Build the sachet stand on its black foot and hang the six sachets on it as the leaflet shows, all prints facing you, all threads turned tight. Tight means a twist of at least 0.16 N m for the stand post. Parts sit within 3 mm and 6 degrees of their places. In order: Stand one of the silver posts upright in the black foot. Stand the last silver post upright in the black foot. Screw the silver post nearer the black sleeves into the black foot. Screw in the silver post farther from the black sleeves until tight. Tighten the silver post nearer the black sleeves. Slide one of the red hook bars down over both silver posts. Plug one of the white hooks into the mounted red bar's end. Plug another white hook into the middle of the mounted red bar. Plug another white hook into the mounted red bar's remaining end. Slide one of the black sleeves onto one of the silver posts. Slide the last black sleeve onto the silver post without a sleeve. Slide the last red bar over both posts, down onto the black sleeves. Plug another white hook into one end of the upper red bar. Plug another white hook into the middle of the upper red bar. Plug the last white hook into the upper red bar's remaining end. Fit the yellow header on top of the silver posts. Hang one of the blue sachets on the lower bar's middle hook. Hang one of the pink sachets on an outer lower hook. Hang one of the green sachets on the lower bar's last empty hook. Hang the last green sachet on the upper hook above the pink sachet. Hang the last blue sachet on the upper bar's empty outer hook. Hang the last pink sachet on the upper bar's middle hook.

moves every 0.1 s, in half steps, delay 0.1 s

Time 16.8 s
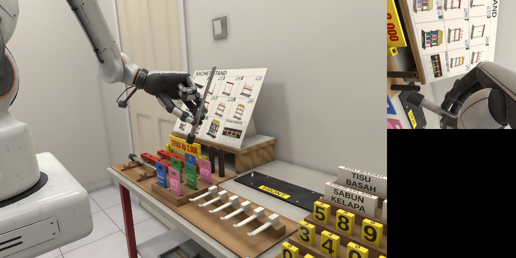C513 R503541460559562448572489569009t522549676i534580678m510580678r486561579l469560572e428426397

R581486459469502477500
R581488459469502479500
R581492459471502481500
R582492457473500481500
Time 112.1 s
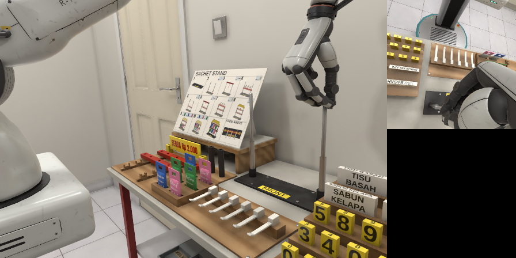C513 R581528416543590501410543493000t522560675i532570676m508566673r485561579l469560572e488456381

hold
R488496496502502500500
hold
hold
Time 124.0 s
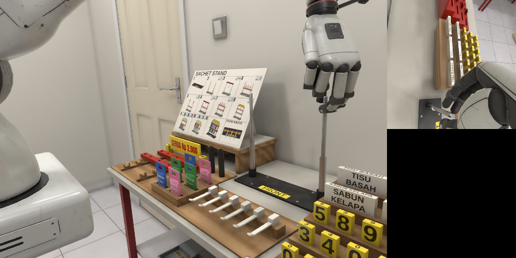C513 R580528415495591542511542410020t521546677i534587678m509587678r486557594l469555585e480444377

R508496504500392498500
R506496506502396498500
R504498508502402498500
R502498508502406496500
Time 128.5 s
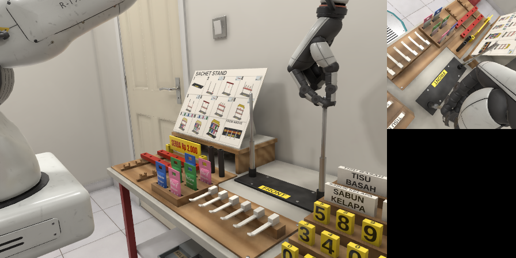C513 R581528415527590466443544570000t521560674i532569675m508570674r486557586l470557577e490459379

R500498510502590500500r500501496l500501497
R500498510502592498500
R502498508502590498500i498491496m500492497r500501497l500501497
R504498508502592496500
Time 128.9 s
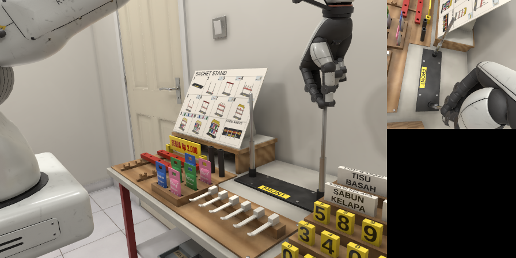C513 R580528415499590456500544590000t521560675i532569676m508570674r486558581l470559574e489457377

R506498506502588496500r499502499
R506498504502590496500
R506498502500590498500
R506498500500590498500t503527488m499493496r500502499
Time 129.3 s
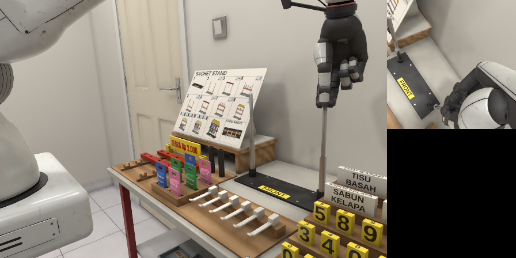C513 R579528415473590466556543571000t522560675i532569676m509569675r486560580l469559572e486450375

R506498498500588496500
R506496496498588496500
R506496494498590498500
R506498492498592498500
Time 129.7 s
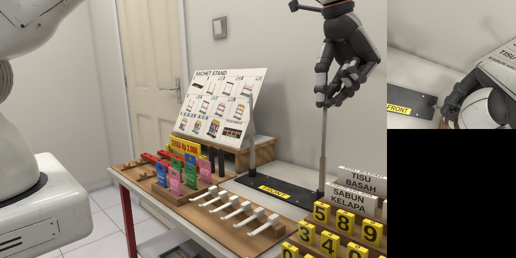C513 R579528416459591490588542521000t521560675i532569676m508569674r486561579l469559572e482445374

R504496490498590498500
R504496490498592498500
R502498488498596500500
R499498486498602500500
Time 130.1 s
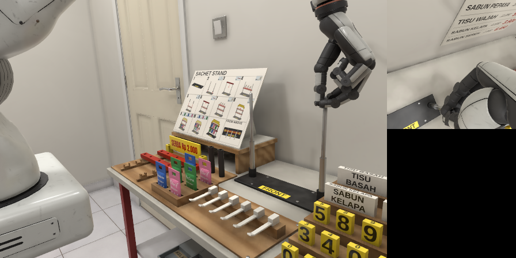C513 R579528417463591520581542460000t521560675i532569676m508569674r486561579l469559572e479442374

R495498486498604502500
R493498486498608502500
R491498484498610502500
R489498486498614502500
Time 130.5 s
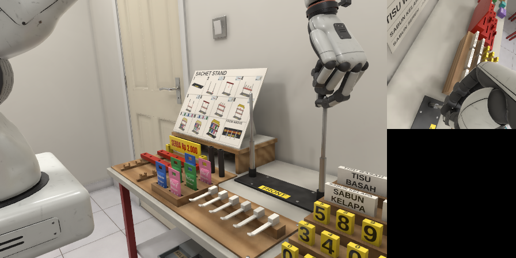C513 R580528417489591541529542414000t521561675i532570676m508568674r486561579l469559572e479442376

R487498486498616504500
R486498489500616504500
R484498493500616504500i498491496
R484498495500614504500
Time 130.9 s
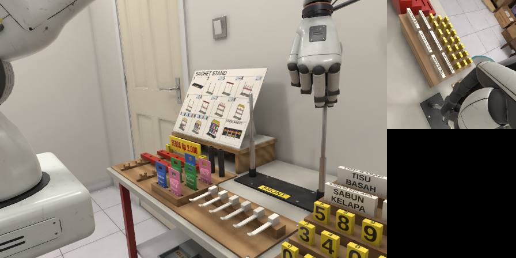C513 R581528417525590535453543423000t522561675i532569676m508568673r486561579l469559572e481446379

R484498497502612504500m500494497
R484498499504606504500
R484496501502590504500t503528488
R486496501502570502500
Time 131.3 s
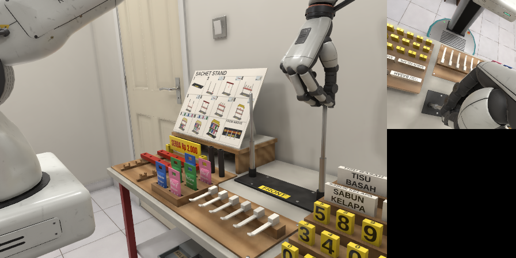C513 R581528416543590507412543481000t522560675i532568675m508567673r486561579l469559572e486454380

R486496501504540502500
R486496499504516502500
hold
hold
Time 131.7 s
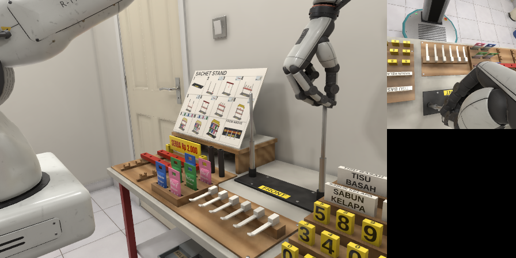C513 R581528416543590497410543504000t522560675i532567675m508566673r486561579l469559572e488457380

R486496499500500500500t502526489i498494497m499497498r499500500
Rt501514495i500502500m500504501r500499502l501500503
Rt501496500i502514503m501514504r500497509l502496506
Rt500487501i502516502m501514503l501498508
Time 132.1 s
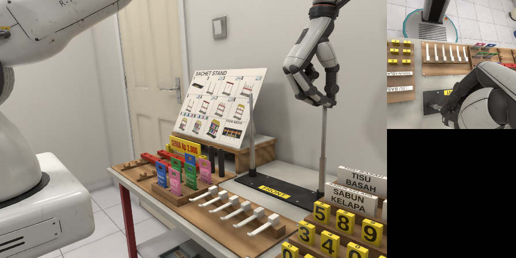C513 R581528416543590497410543503000t522559675i532569675m508567673r486560581l469559574e488457380

Rt499486501i501517502m501517504l500498505
Rt499490501i500511501m501517504r500500503
Rt500496500i500504501m500508502r500500503l500500502
Rt500501500m500501500r500500503l500500502
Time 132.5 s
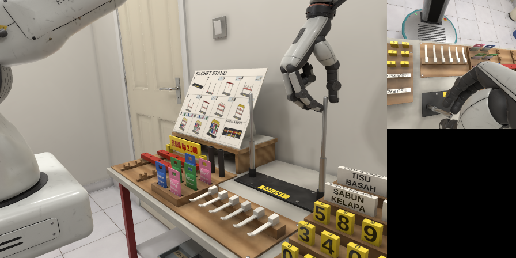C513 R579528416543590497410543504023t521544677i534588678m509589678r486558589l469556580e487456380

R498498498500492500500i500498500r500500503l500500502
R498498496500470500500l501500502
R500498492500444500500m500499500r500499502l501500502
R502498490500418500500
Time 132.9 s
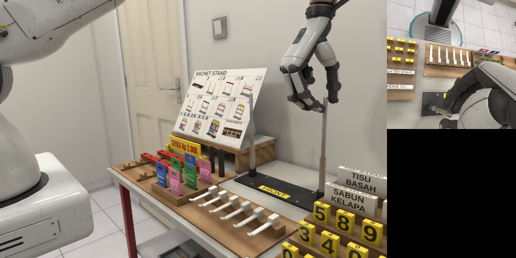C513 R579528416543590504410543490020t521546677i534587678m509587678r486558593l470556583e487455380

R502498490500400500500l500499501
R502498492500394500500
R504498492498388500500
R506498494498384500500
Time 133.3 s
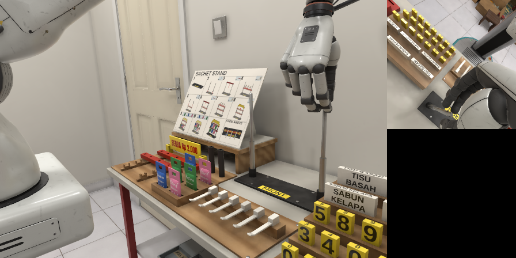C513 R580528416528590533441543432020t521546677i534587678m509587678r486557594l469555585e484449379

R508498496498384498500
R510498498498388498500
R510496500498386498500
R508498502500388498500
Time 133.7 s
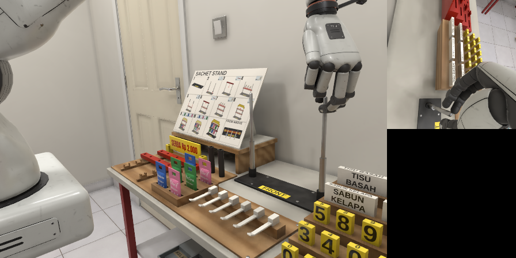C513 R580528416493591541515542411020t521546677i534587678m509587678r486557594l469555585e480444377

R506496504500390498500
R506498506500396498500
R506498508502398496500
R504498508502404496500
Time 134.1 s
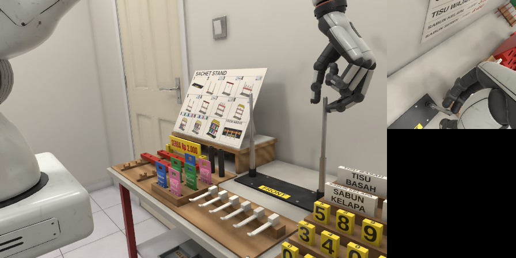C513 R580528416464591522575542449020t521546677i534587678m509587678r486557594l469555585e480443375

R500496508502406498500
R500496508502410498500
R498498508502412498500
R498498508504412498500
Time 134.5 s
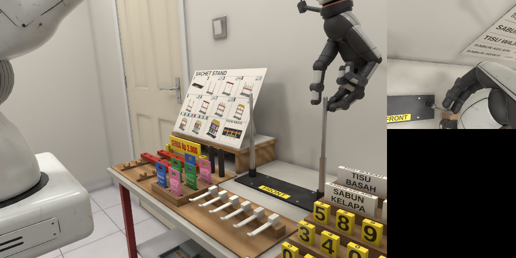C513 R580528416458591493590542511020t521546677i534587678m509587678r486557594l469555585e481444374

R494498508504412500500
R494498506502414500500
R492498506502414500500
R490498504502414502500
